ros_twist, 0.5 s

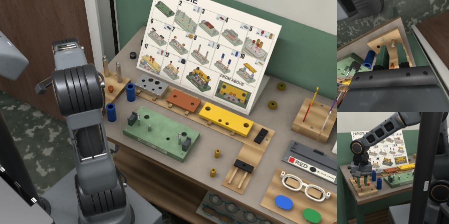R 248 320 78, -1 1 -100, 4 100 1, 23. Base. Camera -248 -487 1152, 47 41 -78, 67 -74 1

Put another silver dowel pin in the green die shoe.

twist: {linear: {x: 0.004, y: 0.000, z: -0.027}, angular: {x: 0.00, y: 0.00, z: 0.00}}
gripper: {position: 0.023}
cmd_vel: {linear: {x: 0.000, y: 0.000}, angular: {z: 0.000}}
